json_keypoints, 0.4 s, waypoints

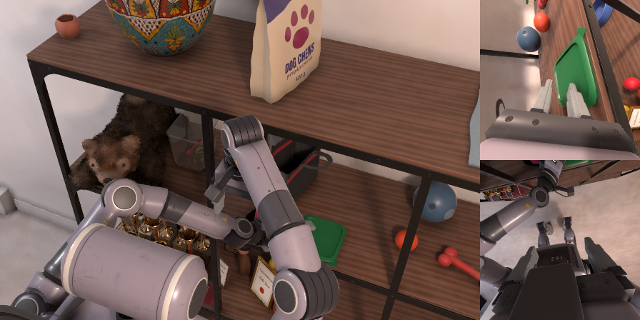R 328 -96 312, 0 0 -100, 0 -100 0, 94. L 567 -166 35, 68 -61 -40, -29 28 -92, 31. Camera -365 -414 1151, 67 31 -67, 42 -91 -1
{"right": {"points": [327.5, -96.5, 431.5, 327.8, -39.1, 311.7, 327.7, -153.1, 311.3]}, "left": {"points": [485.6, -92.9, 83.8, 560.1, -159.1, 12.3, 574.8, -173.2, 58.6]}}

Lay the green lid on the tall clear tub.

{"right": {"points": [327.6, -96.3, 431.6, 327.8, -39.0, 311.8, 327.8, -153.0, 311.5]}, "left": {"points": [461.8, -63.8, 83.2, 535.4, -129.5, 10.2, 550.7, -144.3, 57.2]}}
